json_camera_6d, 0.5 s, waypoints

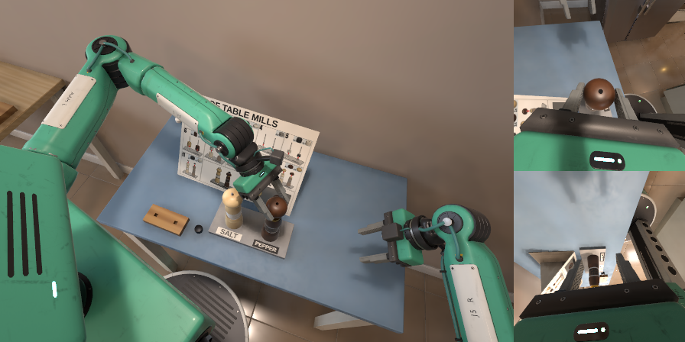R 265 182 639, -53 39 75, -15 83 -54, 60. L 49 90 655, 49 78 38, -65 62 -43, 54. Base. Camera 806, 4 -54 -84
{"right": {"position": [0.265, 0.182, 0.639], "rotation": [0.833, 0.402, 0.381, -0.151, 0.827, -0.541], "gripper": 0.060}, "left": {"position": [0.049, 0.090, 0.655], "rotation": [0.578, 0.039, -0.815, -0.654, 0.619, -0.434], "gripper": 0.054}, "base": [0.000, 0.000, 0.000]}

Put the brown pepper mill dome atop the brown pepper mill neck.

{"right": {"position": [0.265, 0.182, 0.639], "rotation": [0.833, 0.401, 0.380, -0.151, 0.827, -0.541], "gripper": 0.060}, "left": {"position": [0.049, 0.106, 0.679], "rotation": [0.577, 0.038, -0.816, -0.654, 0.619, -0.434], "gripper": 0.038}, "base": [0.000, 0.000, 0.000]}
